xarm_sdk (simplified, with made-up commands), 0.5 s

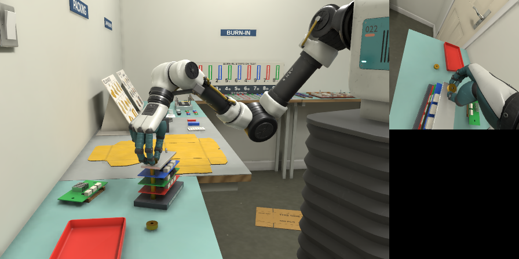R 499 -281 929, 0 -1 -100, 78 62 -1, 19, tips 15 30 124, 24 63 125, 6 64 125, -10 42 56, -22 42 51. Base. Camera 757 500 1190, -42 -88 -22, -90 43 0
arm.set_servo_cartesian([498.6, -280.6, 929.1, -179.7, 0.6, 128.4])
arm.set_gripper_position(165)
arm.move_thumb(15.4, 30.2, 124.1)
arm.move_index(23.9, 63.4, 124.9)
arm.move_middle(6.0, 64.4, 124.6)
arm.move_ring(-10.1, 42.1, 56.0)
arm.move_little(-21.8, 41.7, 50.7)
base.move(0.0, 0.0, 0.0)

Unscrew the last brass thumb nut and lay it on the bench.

arm.set_servo_cartesian([500.4, -282.0, 929.3, -180.1, 0.0, 172.8])
arm.set_gripper_position(35)
arm.move_thumb(13.8, 41.8, 120.9)
arm.move_index(22.8, 59.4, 123.2)
arm.move_middle(5.6, 60.2, 122.8)
arm.move_ring(-10.6, 41.6, 56.6)
arm.move_little(-21.1, 40.9, 51.3)
base.move(0.1, 0.1, 0.0)
